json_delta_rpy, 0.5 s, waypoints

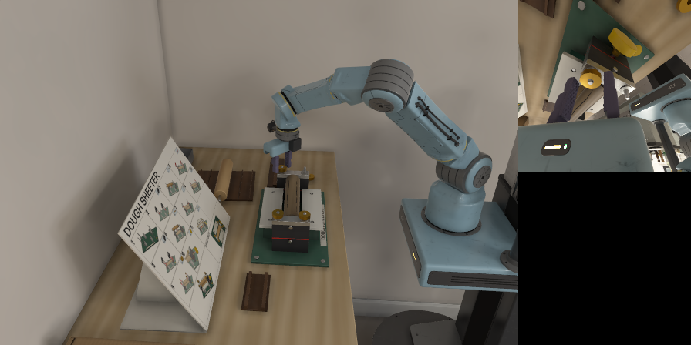R 548 -59 129, 0 1 -100, -70 -72 0, 40. Base. Camera 521 1126 783, 8 -86 -50, -100 -9 -1

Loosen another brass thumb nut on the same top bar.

{"arm": {"position": {"x": 7.8, "y": 2.7, "z": -6.0}, "rotation": {"roll": -0.2, "pitch": 0.1, "yaw": 13.1}, "grip": 0.26}, "base": {"forward": 0.0, "left": 0.7, "turn_left": 0.0}}
